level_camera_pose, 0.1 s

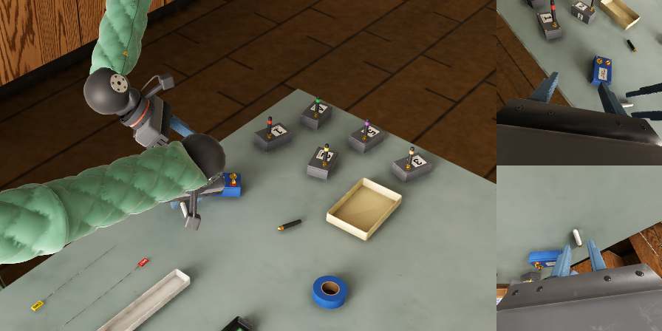R -70 1045 1174, -14 86 48, -96 0 -28, 31. L -64 1022 1303, 76 65 2, 3 0 -100, 76. Camera 1879, 3 63 78, 100 -5 0
R483761544486586548404500472031 L484756576576565502503500400076

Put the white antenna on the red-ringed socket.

R483763544486587548404500472028
